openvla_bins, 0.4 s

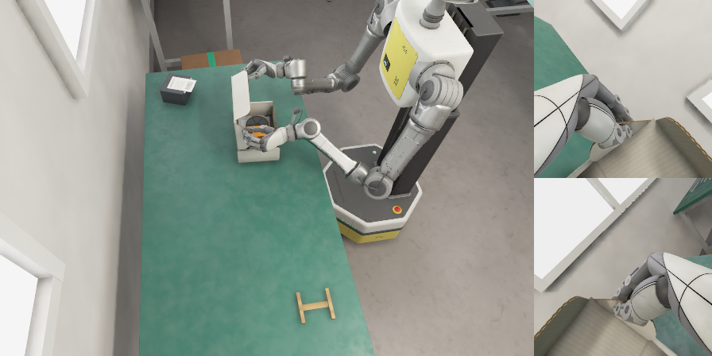R -101 -409 1555, -78 59 -19, -61 -67 42, 0, tips 17 42 134, 25 56 136, 6 57 135, -11 56 131. L -75 -169 1401, -87 -30 39, 47 -74 48, 0, tips 17 -42 134, 25 -56 135, 7 -56 135, -12 -56 131. Base. Camera 1296, 1 -54 -84

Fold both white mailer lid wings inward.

135 142 119 120 138 162 0 128 128 128 128 128 128 129 129 129 128 128 128 131 114 139 132 99 105 0 127 128 128 128 128 128 128 128 128 128 128 128 128 128 128
